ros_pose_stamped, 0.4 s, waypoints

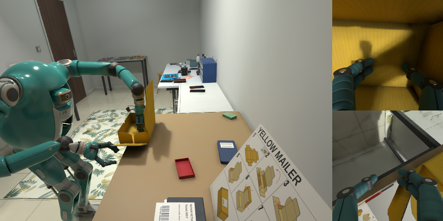R 470 -211 790, 76 35 -54, -7 88 47, 44, tips 0 -31 146, 12 30 147, -12 29 146. L 565 44 819, 0 -1 -100, 1 100 -1, 62, tips 0 40 146, 12 -38 146, -12 -40 147. Base. Camera 834 -971 1357, -10 91 -39, 99 8 -7
right_pose: {position: {x: 0.4700, y: -0.2105, z: 0.7900}, orientation: {x: 0.070, y: 0.876, z: 0.233, w: 0.416}}
right_gripper: {position: 0.0440}
right_thumb: {thumb_x: 0.0000, thumb_y: -0.0314, thumb_z: 0.1455}
right_index: {index_x: 0.0115, index_y: 0.0305, index_z: 0.1468}
right_middle: {middle_x: -0.0115, middle_y: 0.0289, middle_z: 0.1464}
left_pose: {position: {x: 0.5649, y: 0.0439, z: 0.8193}, orientation: {x: -0.007, y: -1.000, z: 0.003, w: 0.001}}
left_gripper: {position: 0.0624}
left_thumb: {thumb_x: 0.0000, thumb_y: 0.0404, thumb_z: 0.1457}
left_index: {index_x: 0.0115, index_y: -0.0379, index_z: 0.1465}
left_middle: {middle_x: -0.0115, middle_y: -0.0404, middle_z: 0.1466}
base: {forward: 0.0000, left: 0.0000, turn_left: 0.000}

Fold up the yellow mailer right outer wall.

right_pose: {position: {x: 0.4777, y: -0.1947, z: 0.8296}, orientation: {x: -0.042, y: 0.903, z: 0.252, w: 0.344}}
right_gripper: {position: 0.0449}
right_thumb: {thumb_x: 0.0000, thumb_y: -0.0312, thumb_z: 0.1454}
right_index: {index_x: 0.0115, index_y: 0.0315, index_z: 0.1463}
right_middle: {middle_x: -0.0115, middle_y: 0.0307, middle_z: 0.1465}
left_pose: {position: {x: 0.5625, y: 0.0462, z: 0.8056}, orientation: {x: -0.010, y: -1.000, z: 0.002, w: 0.008}}
left_gripper: {position: 0.0421}
left_thumb: {thumb_x: 0.0000, thumb_y: 0.0251, thumb_z: 0.1428}
left_index: {index_x: 0.0115, index_y: -0.0262, index_z: 0.1449}
left_middle: {middle_x: -0.0115, middle_y: -0.0286, middle_z: 0.1451}
base: {forward: 0.0000, left: -0.0001, turn_left: 0.000}
